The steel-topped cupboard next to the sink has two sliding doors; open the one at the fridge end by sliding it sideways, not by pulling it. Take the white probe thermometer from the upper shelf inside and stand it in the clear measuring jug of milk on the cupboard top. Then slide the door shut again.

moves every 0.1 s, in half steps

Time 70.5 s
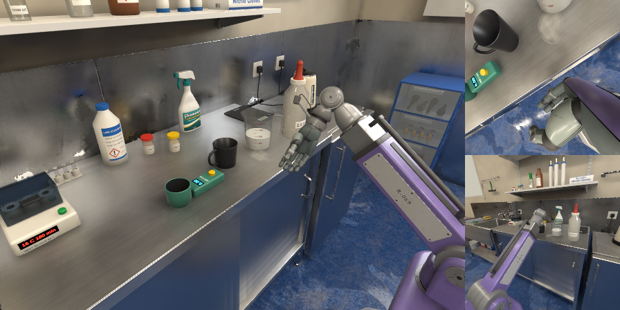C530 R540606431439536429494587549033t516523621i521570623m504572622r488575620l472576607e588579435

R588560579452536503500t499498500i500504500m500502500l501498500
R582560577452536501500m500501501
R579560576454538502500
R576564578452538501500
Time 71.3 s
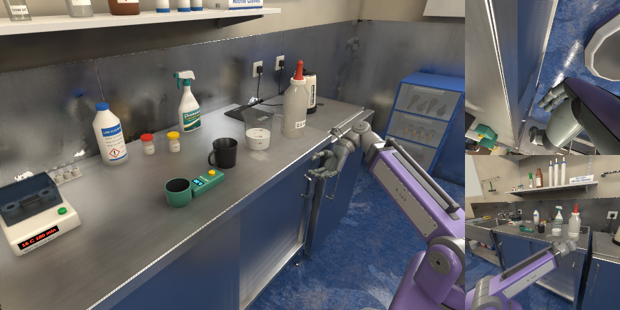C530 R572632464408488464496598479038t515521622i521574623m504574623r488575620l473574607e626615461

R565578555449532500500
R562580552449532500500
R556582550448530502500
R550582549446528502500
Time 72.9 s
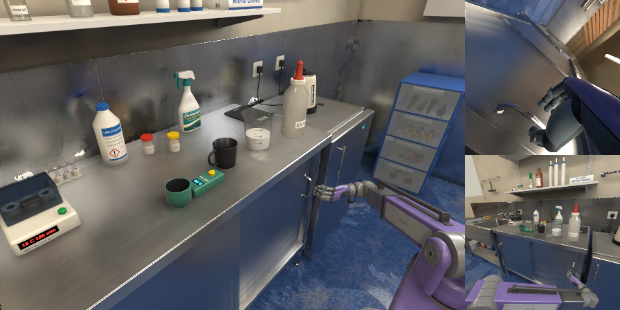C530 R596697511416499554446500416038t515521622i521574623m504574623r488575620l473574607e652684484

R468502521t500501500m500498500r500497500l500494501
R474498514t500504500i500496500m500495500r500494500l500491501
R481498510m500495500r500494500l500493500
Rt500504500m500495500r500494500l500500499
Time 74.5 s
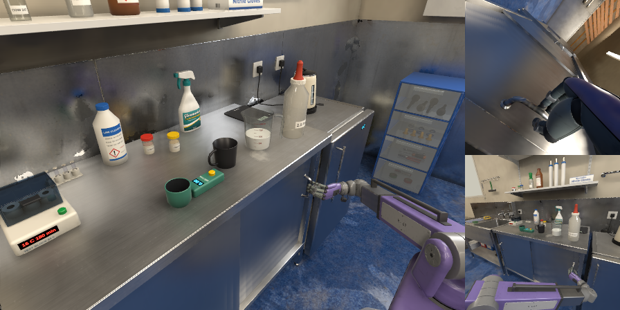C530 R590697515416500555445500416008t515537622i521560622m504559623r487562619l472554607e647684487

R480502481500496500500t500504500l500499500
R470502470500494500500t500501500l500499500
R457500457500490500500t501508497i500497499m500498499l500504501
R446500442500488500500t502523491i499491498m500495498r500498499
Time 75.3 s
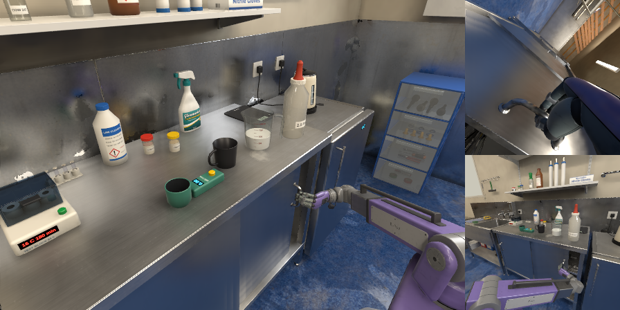C530 R570698495410500543457500410000t515543620i520553620m504552620r487558618l472558608e630684476

R432498414500484500500
R432498412500484500500l500499500
R432500412500484500500
R431500412500484500500
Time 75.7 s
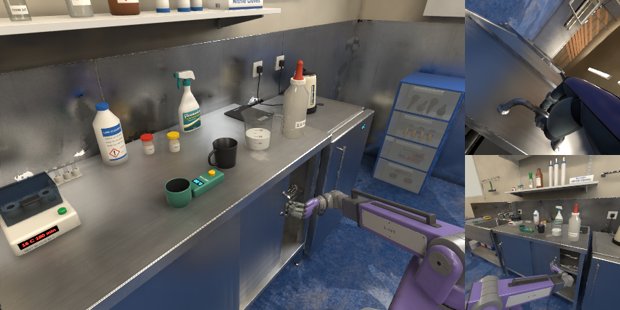C530 R554698479405500532468500405000t515544620i521553620m504552620r487558618l472558608e617684467

R432498412500484500500
R432498414500484500500
R431498412500482500500t504521488i500495499
R431498412500484500500
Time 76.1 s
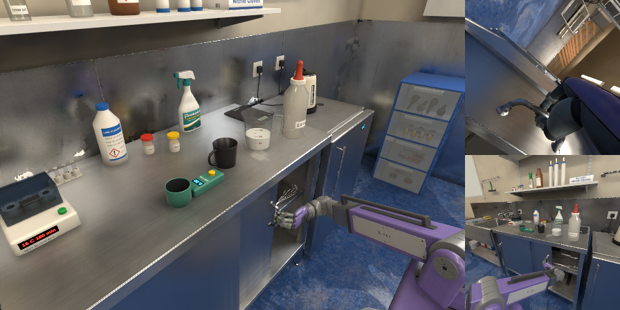C530 R539698462402500521479500402000t515544619i521554620m504552620r487558618l472557608e603683458

R432498414500484500500i500495498m501498500
R435498417500484500500t504523487i500492497m501496499l500497500
R440498424500486500500t504524487
R448498432500488500500m500496499
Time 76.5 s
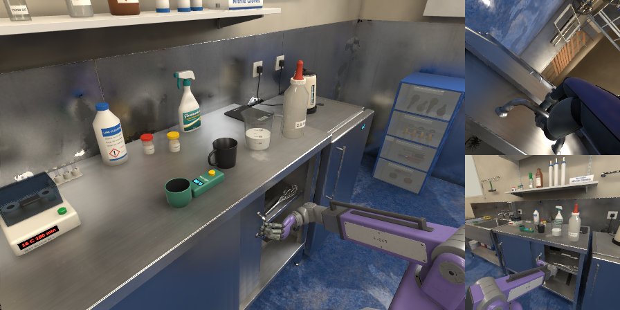C530 R524698446401500511489500401000t515544619i522553620m505550620r487558618l472555607e590683449

R463498448500490500500
R474498461500492500500t504525487i498492497m500496499
R486498474i498491497
R495498485t504526487
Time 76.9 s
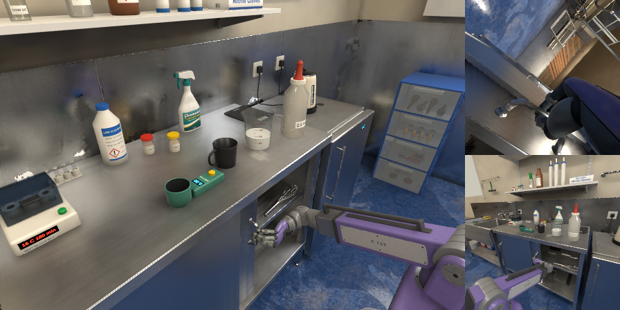C530 R517698439400500506494500400000t515545620i521554621m505550621r487558618l472554607e583683446

R502498490i499490496m500496498l501499500
Rt504527486i499490496m500495498l501498500
R502498500
Rt504528485l500499500
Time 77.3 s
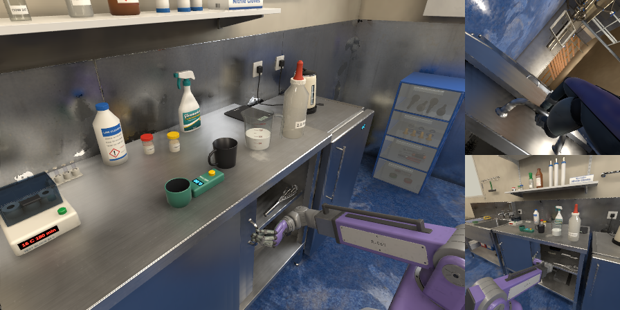C530 R517698439400500505495500400000t515546620i520554621m504550621r487558618l472554607e583683446

Rt504526485i500488496
R501498496l500498500
R502498500i500487495
R502498500t504526485m500494497
Rt504526485i499487495l501497499
hold
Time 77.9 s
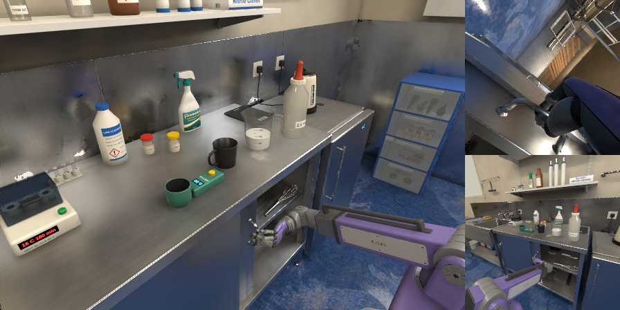C530 R517698439400500506494500400000t515547620i522554621m503549621r487558618l472554607e583683446

Rt504525485i499488495m501495498
R502498500
Rt503524485
hold
Rl502497499
Rt501514491i499493497m501497498l501499500
Rt499501498i501500500m500499500l500499500
Rt499497500i501503501m500501500l499500500
Rt499497500i501503501m499501500r500501500l499502500
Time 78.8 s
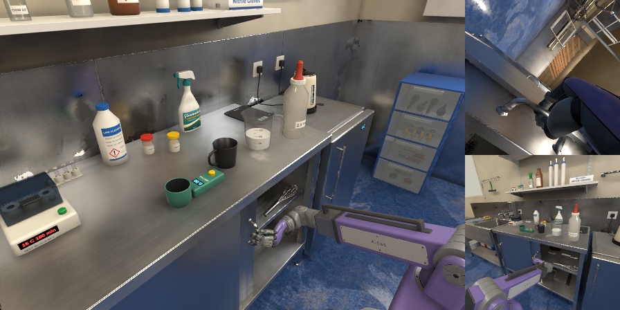C530 R517698439400500506494500400000t515545620i524556621m503549622r487558618l471555607e583683446

Rt499498500m500502500r500502500l500501500
Rt498498500i500501500l500501500
Rt498496500i500503500m500504500r500504500l500503500
Rt499490501i499507501m500508500r500509501l499509500
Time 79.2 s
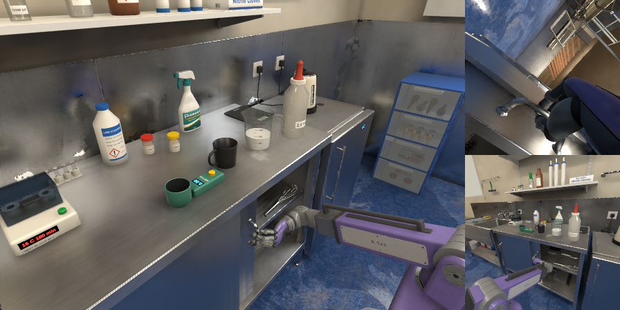C530 R517698439400500506494500400000t514541620i525559622m503553621r487561618l471558607e583683446

Rt499487502i498510501m500512501r500511501l500508500
Rt500487502i498509501m500513501r500511501l501510500
Ri498505500m501509501r500506500
Ri498501500r500502500
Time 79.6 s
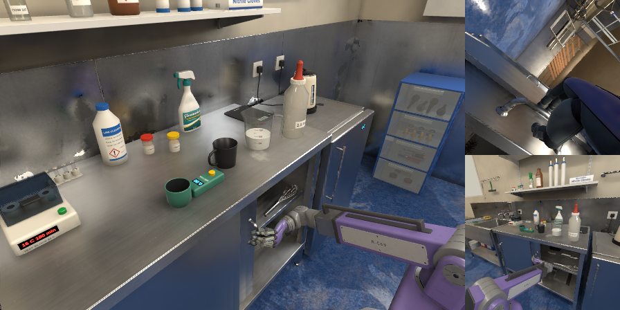C530 R517698439400500506494500400025t514528622i522569623m504567623r487573619l472569607e583683446

R504498499t501498500i499500500m500502500l501502500
R515498495t501496500i499503500m500505500r500504500l501503500
R529498492t501496500r500504500
R536498496503498503500r500502500
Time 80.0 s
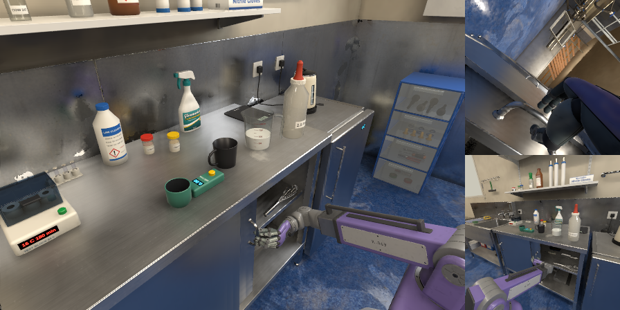C530 R521697438400500506494500400032t514524622i521571623m504571623r487576619l473572607e586683445

R539500501511496505500t501498500i500502500m500502500l499504500
R540500503522494509500t500495500i500505500m500505500r500503500l499506500
R536496504534490512500t500492500i500508500m500508500r500507500l499508499
R530496505543486516500r500505500l500506499
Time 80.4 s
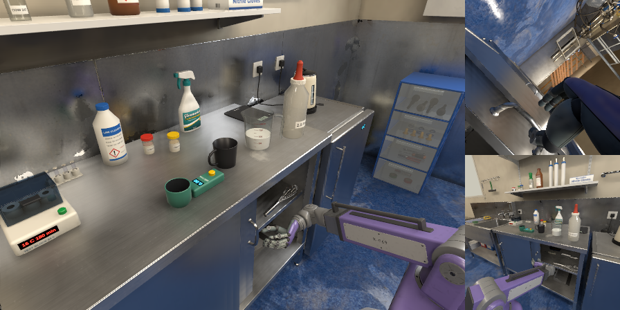C530 R529697438400492499499519402045t515518622i521577623m504578623r487581619l472579607e592682446

R523496507551484520500r500502500l500504499
R520494509556484524500m500501500r500499500
R519492509556484524500
R519490509557484522500
